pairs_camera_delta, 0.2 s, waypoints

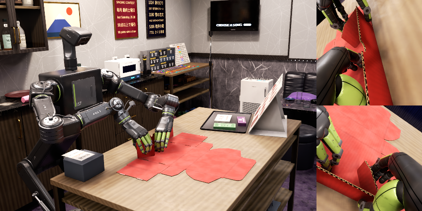R -72 189 1465, 12 92 37, 84 11 -53, 42, tips 14 22 124, 21 77 125, 4 81 125, -12 84 122, -27 83 111. L 16 191 1581, 4 98 21, 38 -21 90, 96, tips 15 9 124, 21 -101 126, 4 -103 125, -12 -103 122, -28 -102 104. Base. Camera 592, -3 -97 -25

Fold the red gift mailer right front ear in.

R: position x=+4 y=-2 z=+8 rotation rx=+0.0 ry=-0.2 rz=+0.0 grip=+15 thumb thumb_x=+0 thumb_y=-11 thumb_z=+1 index index_x=+1 index_y=+6 index_z=+1 middle middle_x=+0 middle_y=-2 middle_z=+1 ring ring_x=+0 ring_y=-4 ring_z=+0 little little_x=-1 little_y=-3 little_z=-1 | L: position x=-2 y=+16 z=+7 rotation rx=+2.3 ry=+1.2 rz=+0.6 grip=-15 thumb thumb_x=+1 thumb_y=-4 thumb_z=+1 index index_x=+0 index_y=-1 index_z=+0 middle middle_x=+3 middle_y=-1 middle_z=+2 little little_x=+0 little_y=+0 little_z=+0 | base forward=+0 left=+0 turn_left=+0.0
